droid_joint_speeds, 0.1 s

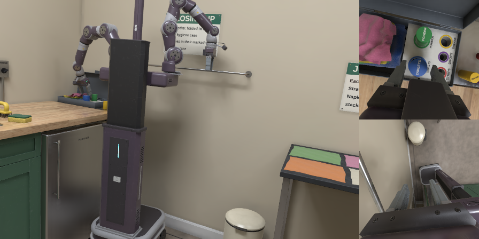R joints 61 -15 17 128 0 51 -151, 173 -387 1274, 0 0 -100, -100 -1 0, 54. L joints 76 38 44 74 55 33 -132, 254 566 1007, 44 -5 -90, -11 -99 0, 66. Torso joints 908. Base. Camera -1624 -807 1270, 94 30 -18, 32 -94 9

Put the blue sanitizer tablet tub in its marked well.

[0.00, 0.00, 0.00, 0.00, 0.00, 0.00, 0.00, 0.43, 0.05, -0.20, -0.06, 0.16, -0.15, 0.08, 0.13, 0.30, 0.000, 0.000, 0.000, 0.00]
